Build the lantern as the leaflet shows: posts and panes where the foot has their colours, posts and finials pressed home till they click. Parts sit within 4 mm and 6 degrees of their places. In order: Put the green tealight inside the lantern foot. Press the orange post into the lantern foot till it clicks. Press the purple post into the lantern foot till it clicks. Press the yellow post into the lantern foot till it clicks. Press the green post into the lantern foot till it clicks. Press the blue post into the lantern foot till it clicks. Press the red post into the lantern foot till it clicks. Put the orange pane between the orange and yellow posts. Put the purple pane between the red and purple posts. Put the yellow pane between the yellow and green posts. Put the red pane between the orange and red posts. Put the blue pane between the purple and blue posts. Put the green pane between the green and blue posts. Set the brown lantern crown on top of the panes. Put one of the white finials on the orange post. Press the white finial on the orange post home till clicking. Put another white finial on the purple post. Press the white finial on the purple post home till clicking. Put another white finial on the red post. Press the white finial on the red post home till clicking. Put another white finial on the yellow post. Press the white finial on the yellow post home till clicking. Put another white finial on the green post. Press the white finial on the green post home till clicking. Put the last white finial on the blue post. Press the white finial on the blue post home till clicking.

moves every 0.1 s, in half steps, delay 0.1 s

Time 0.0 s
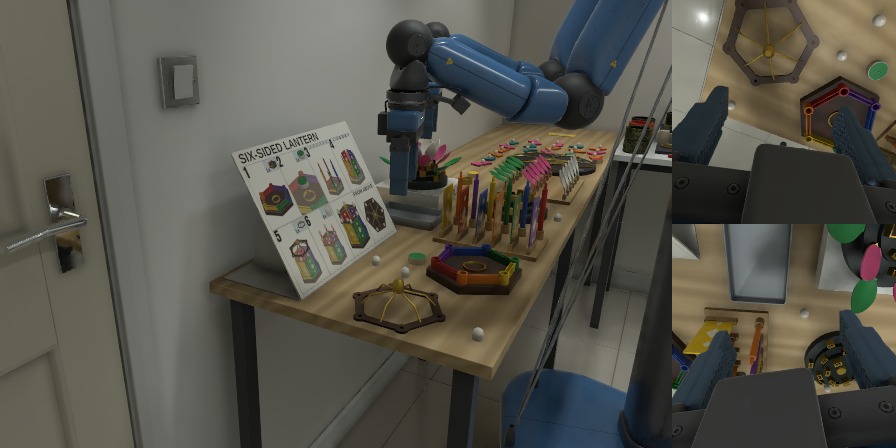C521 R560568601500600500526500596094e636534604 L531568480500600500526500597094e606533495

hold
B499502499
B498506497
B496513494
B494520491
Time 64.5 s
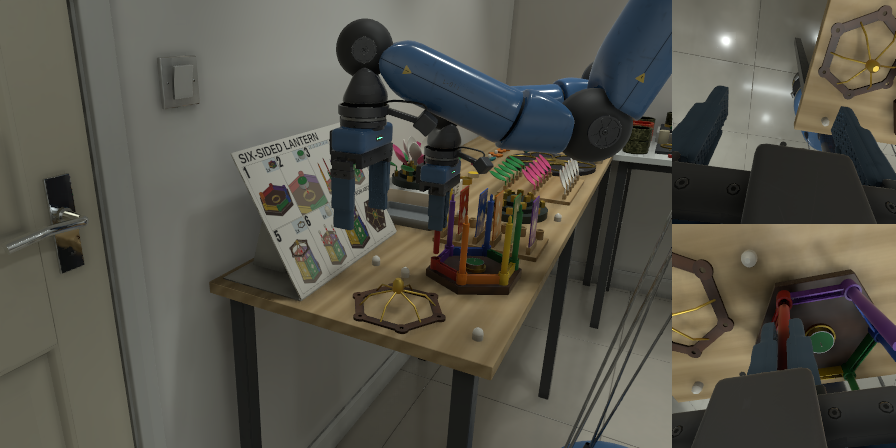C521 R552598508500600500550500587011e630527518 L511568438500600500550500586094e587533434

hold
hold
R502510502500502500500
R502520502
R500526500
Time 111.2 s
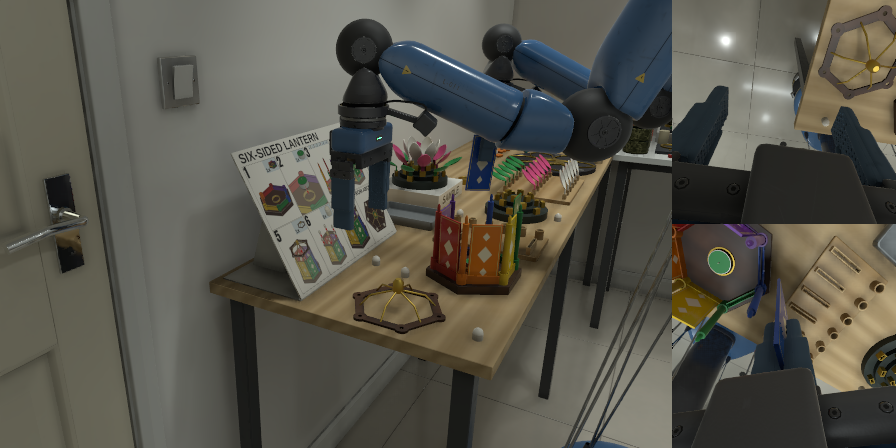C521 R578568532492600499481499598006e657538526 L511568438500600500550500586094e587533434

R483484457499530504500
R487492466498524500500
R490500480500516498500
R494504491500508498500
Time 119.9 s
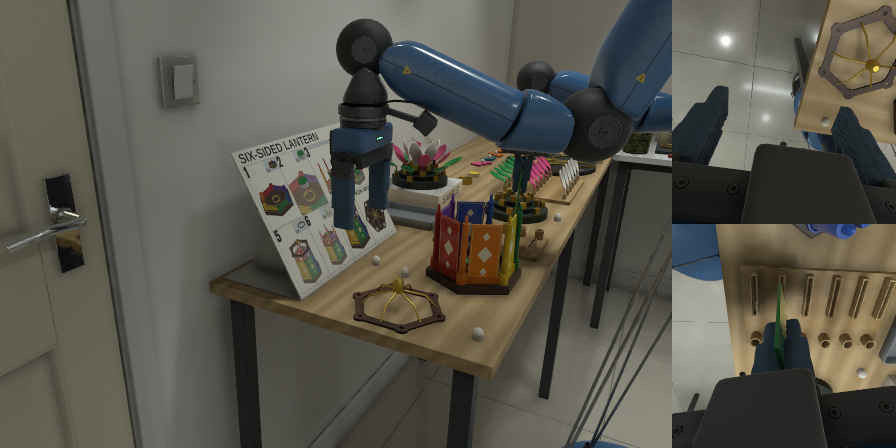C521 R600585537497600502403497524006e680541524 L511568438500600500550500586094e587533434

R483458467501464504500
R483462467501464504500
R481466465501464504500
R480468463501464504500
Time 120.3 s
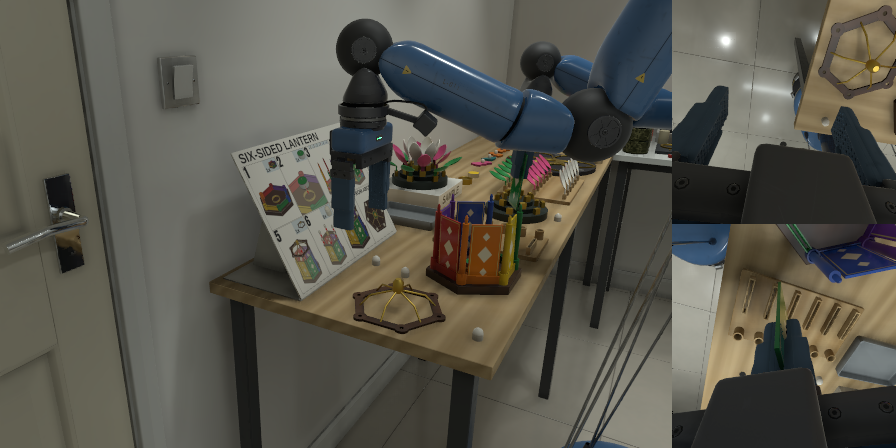C521 R596575529493600502400493493006e676541525 L511568438500600500550500586094e587533434

R480466463501464504500
R480468463501464504500
R480472463499464506500
R483480467499470506500
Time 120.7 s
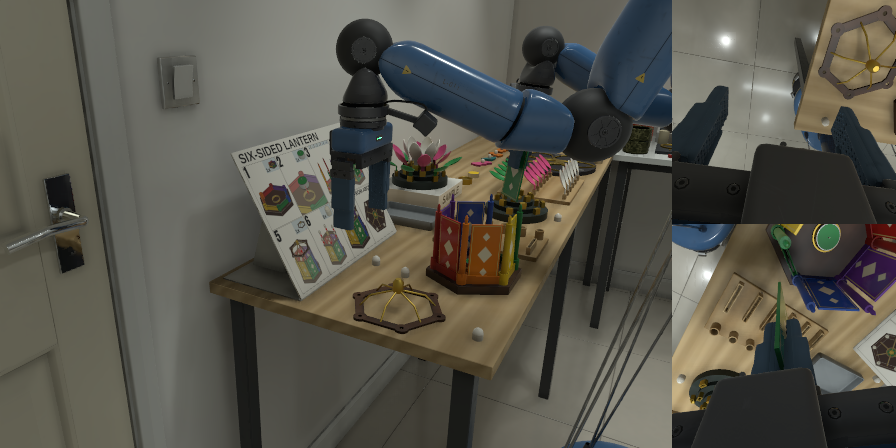C521 R592568521489599501406490466006e671540524 L511568438500600500550500586094e587533434

R487488474501476504500
R491496486500484500500
R494502493500492498500
hold
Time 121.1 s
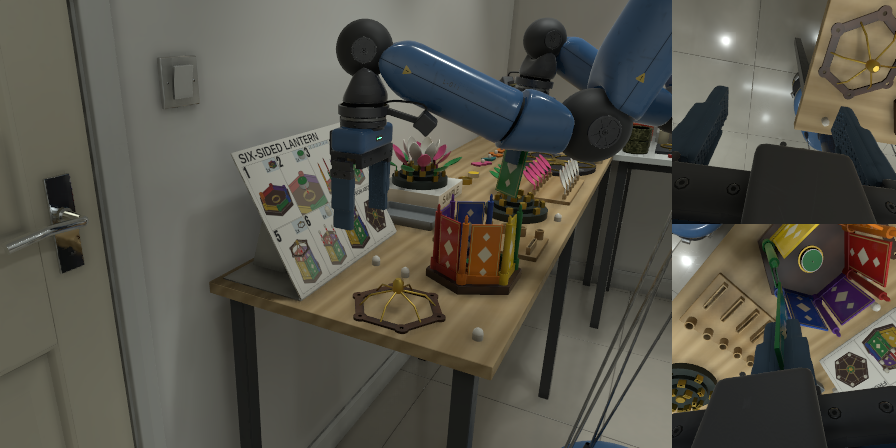C521 R589566516488599499413489452006e669540524 L511568438500600500550500586094e587533434

hold
hold
R504502497
R503510495500498498500
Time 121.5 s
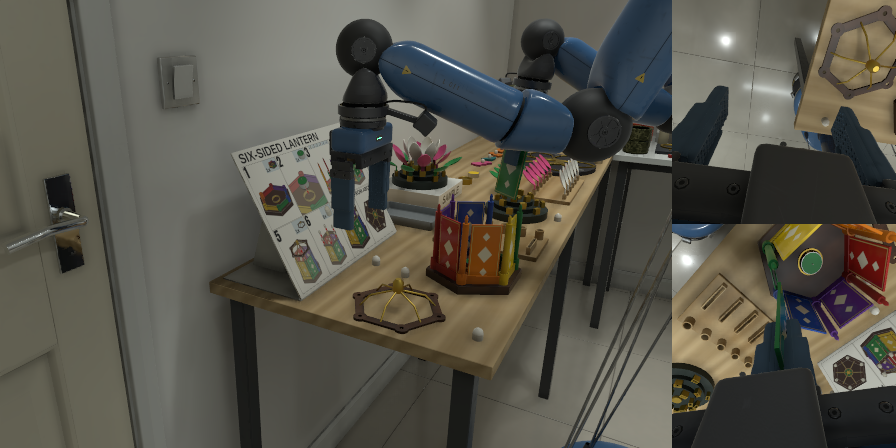C521 R589566516488599499413489451006e669540524 L511568438500600500550500586094e587533434

R500530498501498494500
R496552499502500489500
R492572500501500485500
R492586500501500485500
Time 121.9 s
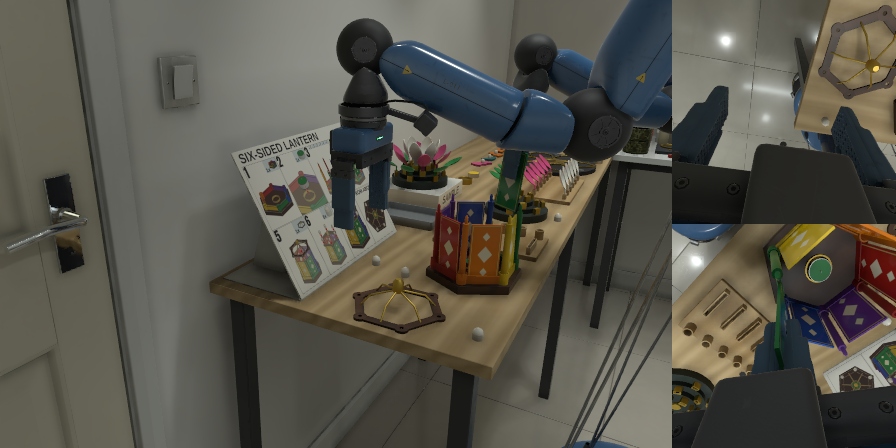C521 R589575515494600500413494450006e668540524 L511568438500600500550500586094e587533434

R494590499500500492500
R498586498
R502566500500500500500
R502546500
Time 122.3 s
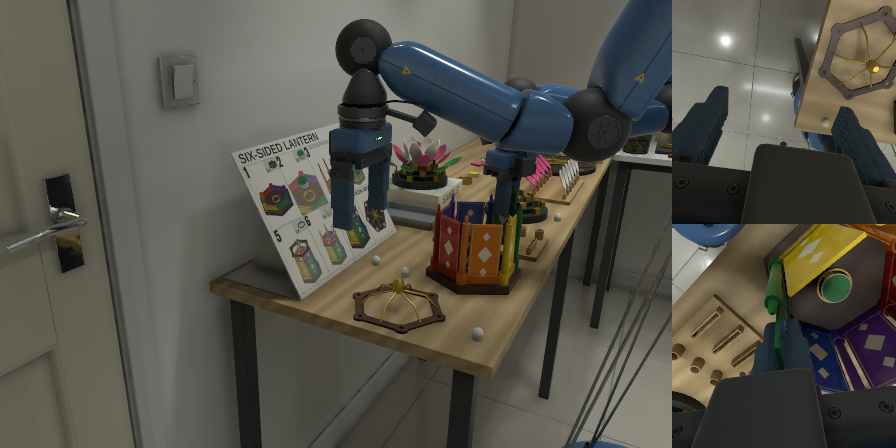C521 R588596515500600500413500450006e667540523 L511568438500600500550500586094e587533434

R500532500
R500524500
R502522498
R500518498
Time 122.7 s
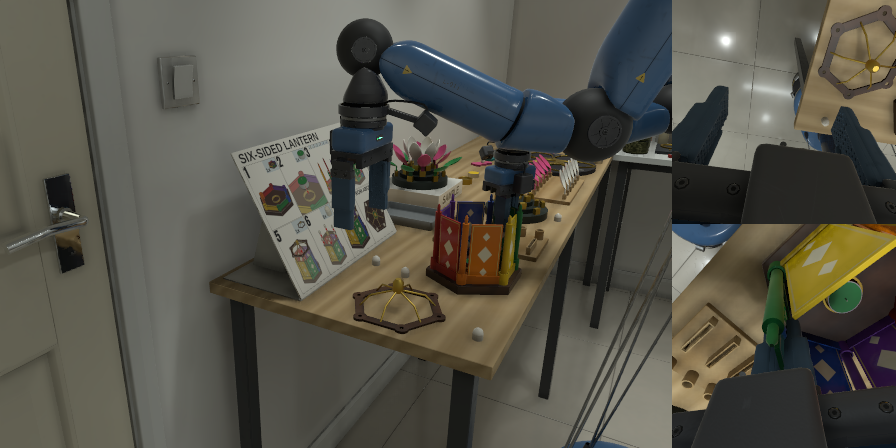C521 R588602515500600500413500450006e667540523 L511568438500600500550500586094e587533434

R500510498
hold
hold
hold
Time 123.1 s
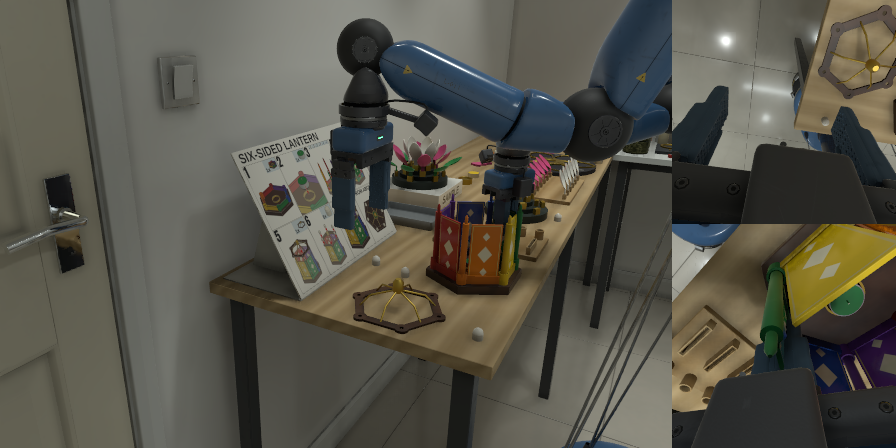C521 R587603515500600500413500450006e667540523 L511568438500600500550500586094e587533434

R502504498500500500518
hold
hold
R500504500
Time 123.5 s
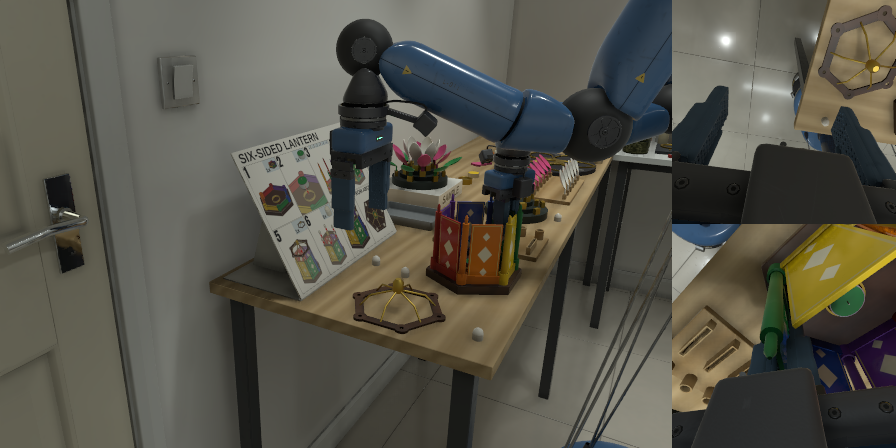C521 R588603515500600500413500450018e667540523 L511568438500600500550500586094e587533434

hold
hold
R500496500 L500500502500500500460
R500482500 L506510511500500502460
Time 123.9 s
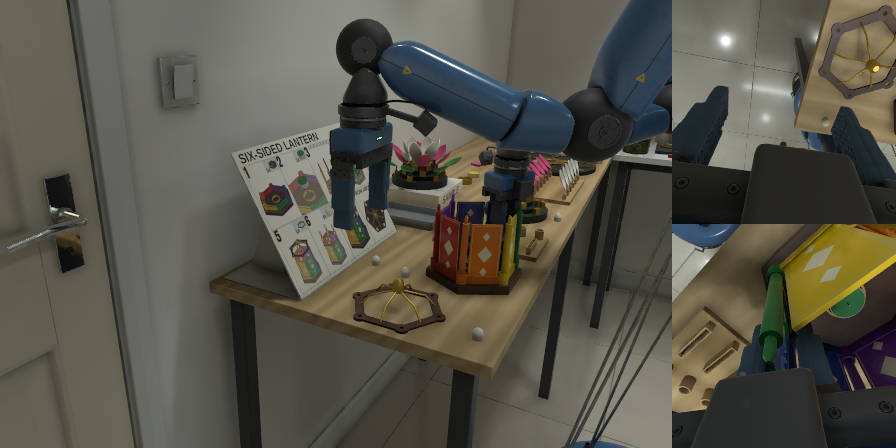C521 R587603515500600500413500450024e667540523 L511568438500600500550500586094e587533434

R500462500 L513524522501500504460
R502436502500504500500 L520544541503500504500
R505418505500510500500 L530560557505500505500
R514420520500516500500 L536570566506500507500
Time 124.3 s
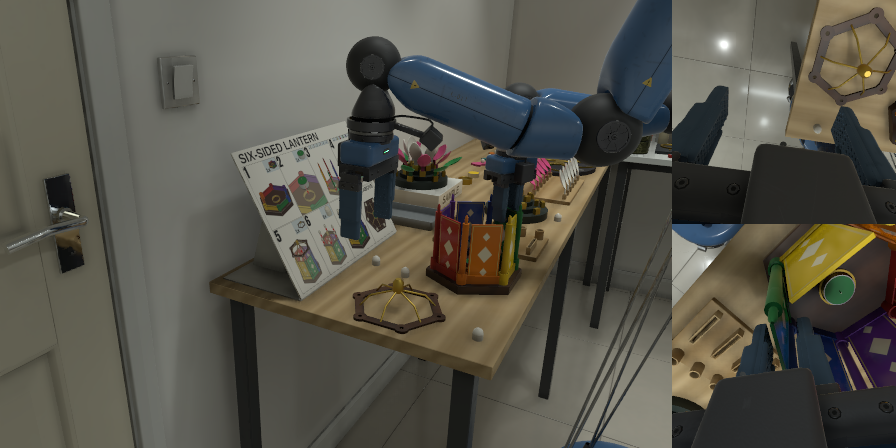C521 R588590515499600500411500454024e667540523 L515577447497600502550500586094e594536435

R526434536500520500500 L536572568504500507500
R542456557500524498500 L537572570504500507460
R554474575500528498500 L535572571506500507471
R560488584500530500500 L534572567506500507500
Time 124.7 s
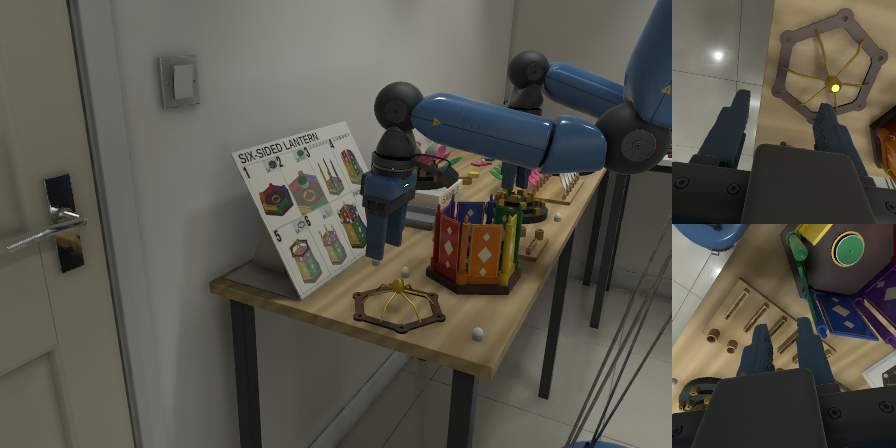C521 R596580527500600500405500470024e674540525 L523593462492600505550500586047e605538437

R565496589500530500500 L533568563506500507500
R565500591500530498500 L526550548
R565500589502530498500 L516530529503500504500
R565500589502532500500 L505514513
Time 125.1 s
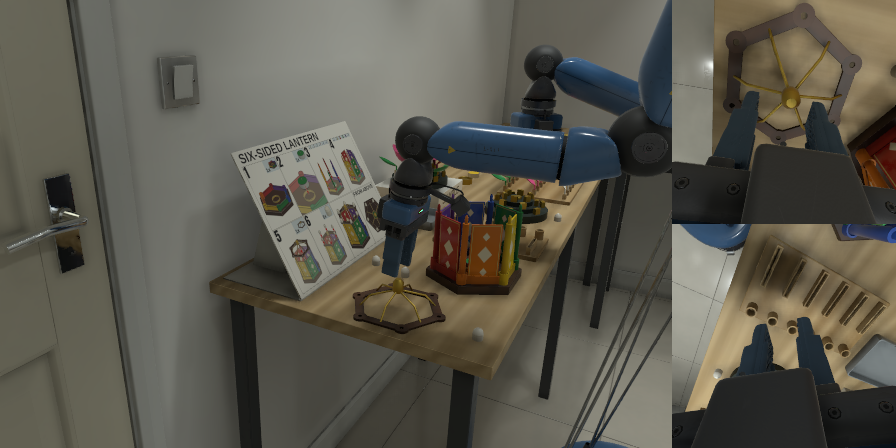C521 R608579544499600499401499490024e682540524 L529604472489599507550500586044e608539438

R565500591502532500500
R565500591502530498500 L500500500
R565500591502530498500
R563500591502532500500
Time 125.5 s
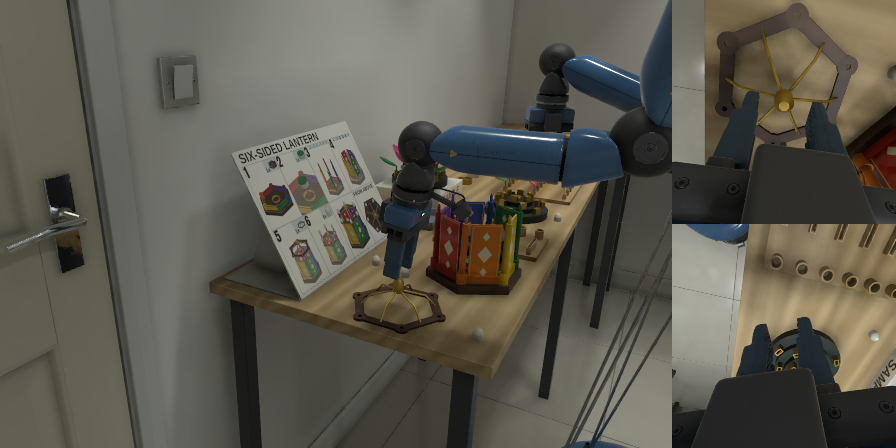C521 R624579566499600499401500516024e685540519 L529605473488599507550500586044e609539438

R563500591502530500500
R563500589502530498500
R560500584502528498500
R546500566502522498500
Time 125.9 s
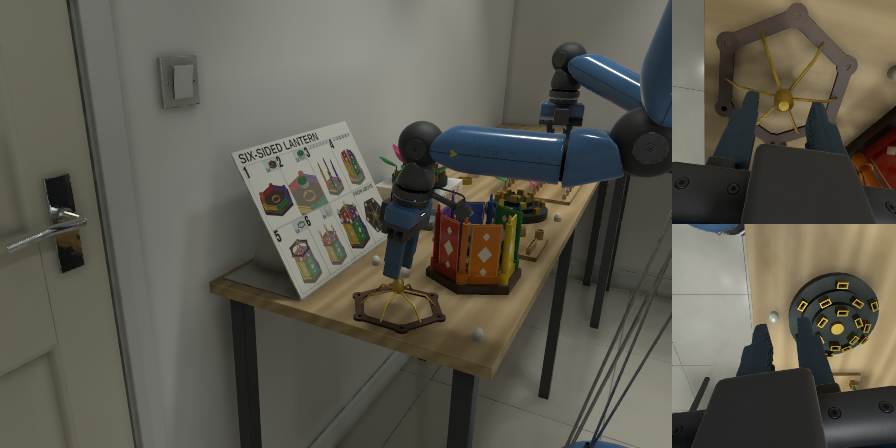C521 R636579583499600499406500535024e682540519 L529605473488599507550500586044e609539438

R531500543502514500500
R515500522
hold
R500500500500500498500
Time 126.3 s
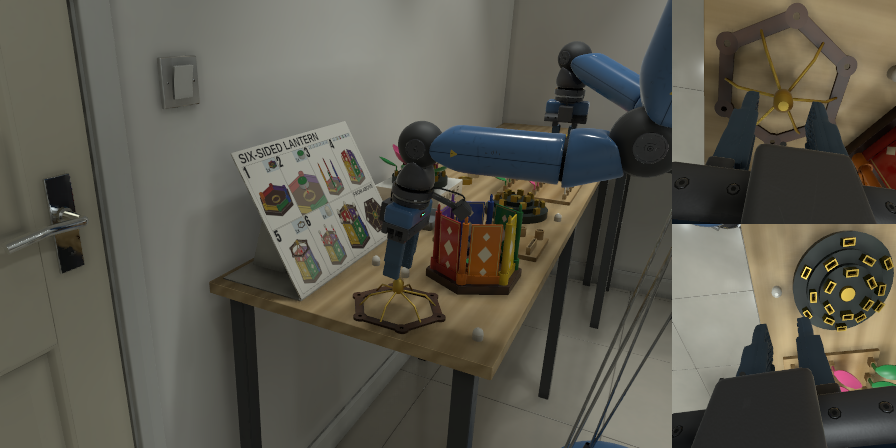C521 R642579591499600500410499543024e679541523 L529605473488599507550500586044e609539438

R500500500
hold
hold
hold
L500498500
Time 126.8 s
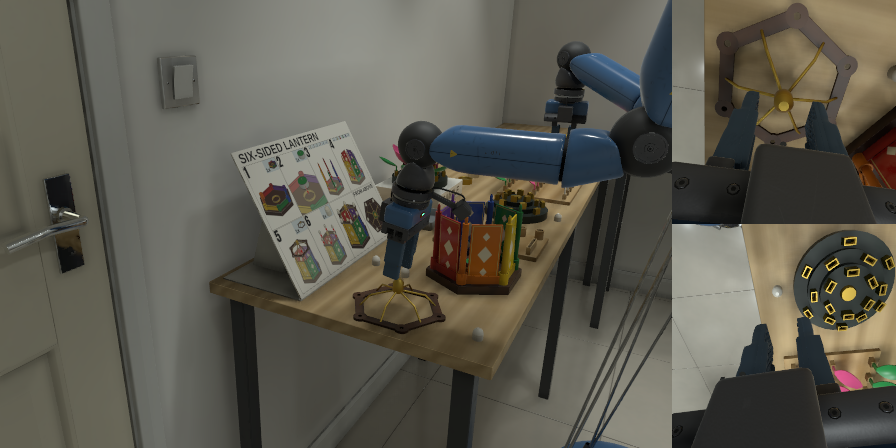C521 R642579591500600499410500543024e679541523 L529605473488599507550500586044e609539438

hold
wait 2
L502516502
L502534502
L502538502
